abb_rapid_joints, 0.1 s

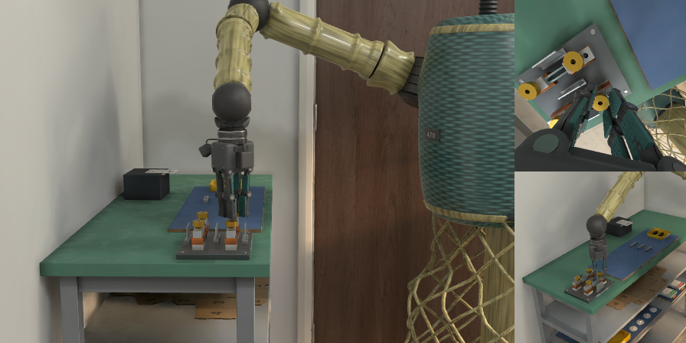R joints 116 21 54 103 -69 -61 -41, 713 0 77, -1 0 -100, -95 -32 0, 21. Torso joints 635. Camera 1219 1398 394, -37 -92 -16, -93 37 0
MoveAbsJ [115.8,21.5,53.9,102.8,-69.1,-61.2,-40.8], vmax, fine, tool0;
g_MoveTo 21.3;
Set_torso [634.6];

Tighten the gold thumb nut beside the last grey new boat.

MoveAbsJ [118.0,19.7,50.9,102.7,-66.7,-59.0,-15.3], vmax, fine, tool0;
g_MoveTo 18.2;
